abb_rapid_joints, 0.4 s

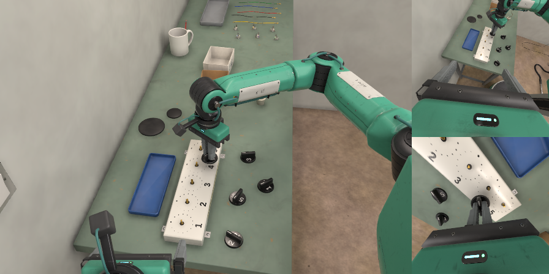R joints 72 67 -67 108 -94 98 -18, 538 -396 75, 0 1 -100, 84 -55 0, 8. L joints 75 33 -43 106 -81 80 -12, 564 45 309, 11 -78 -62, -99 -15 2, 110. Torso joints 569. Camera 400 324 842, 14 -71 -69, -98 -17 -3
T_ROB_R: MoveAbsJ [72.2,67.1,-66.9,107.9,-94.4,98.1,-17.5], vmax, fine, tool0;
T_ROB_R: g_MoveTo 8.3;
T_ROB_L: MoveAbsJ [74.6,33.3,-42.8,106.0,-80.7,79.7,-11.5], vmax, fine, tool0;
T_ROB_L: g_MoveTo 110.0;
Set_torso [568.7];

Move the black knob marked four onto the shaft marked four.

T_ROB_R: MoveAbsJ [72.9,63.8,-67.2,103.9,-95.5,98.5,-67.1], vmax, fine, tool0;
T_ROB_R: g_MoveTo 0.0;
